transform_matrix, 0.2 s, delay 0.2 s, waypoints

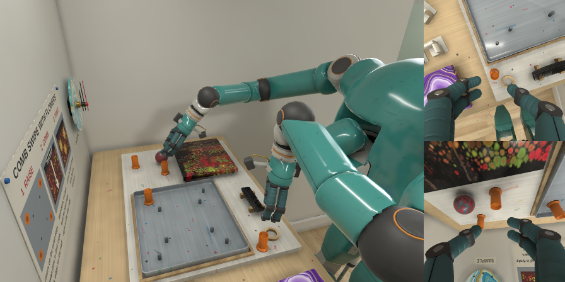R 624 -280 119, 63 1 -77, -4 100 -1, 41, tips 0 -30 145, 12 29 147, -12 29 146. L 365 104 153, 13 -4 -99, -19 -98 1, 41, tips 0 30 146, 12 -29 146, -12 -29 147. Base. Camera 558 630 613, -9 -88 -46, -99 10 1
right matrix: -0.772 -0.035 0.634 0.624 -0.036 0.999 0.011 -0.280 -0.634 -0.014 -0.773 0.119; gripper: 0.041; thumb: 0.000 -0.030 0.145; index: 0.012 0.029 0.147; middle: -0.012 0.029 0.146
left matrix: 0.973 -0.192 0.130 0.365 -0.189 -0.981 -0.035 0.104 0.135 0.009 -0.991 0.153; gripper: 0.041; thumb: 0.000 0.030 0.146; index: 0.012 -0.029 0.146; middle: -0.012 -0.029 0.147
base: 0.000 0.000 0.000

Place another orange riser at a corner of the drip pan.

right matrix: -0.772 -0.032 0.635 0.626 -0.031 0.999 0.013 -0.278 -0.635 -0.010 -0.772 0.094
